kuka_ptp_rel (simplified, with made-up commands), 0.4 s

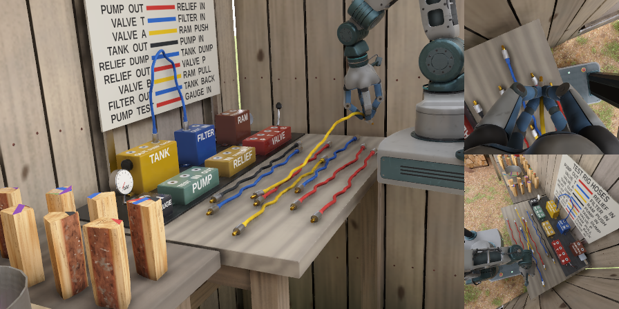R joints 71 -75 2 135 19 46 -133, 365 -223 121, -6 -23 -97, -56 81 -16, 5, tips 0 -8 157, 9 0 157, 0 16 156, -17 0 156. Torso joints 583. Base. Camera -335 1280 445, 62 -74 -26, -78 -63 -7

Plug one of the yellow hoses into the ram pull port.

PTP_REL {A1 8.73, A2 20.17, A3 6.70, A4 -17.20, A5 -30.00, A6 9.19, A7 4.00}
GRIP(0.0)
